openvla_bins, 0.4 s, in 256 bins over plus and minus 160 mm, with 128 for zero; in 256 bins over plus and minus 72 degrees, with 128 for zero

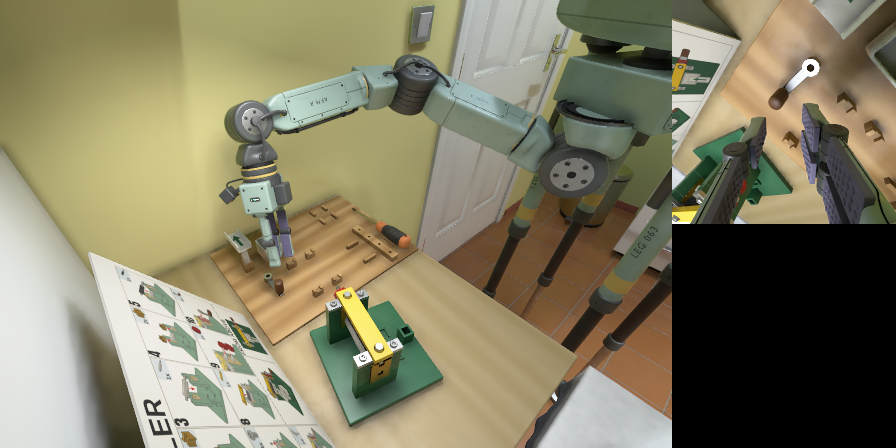R -114 57 629, 15 94 32, 17 -34 92, 32. Base. Camera 532, -1 -78 -62

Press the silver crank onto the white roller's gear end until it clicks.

110 125 135 145 173 146 68 128 128 128
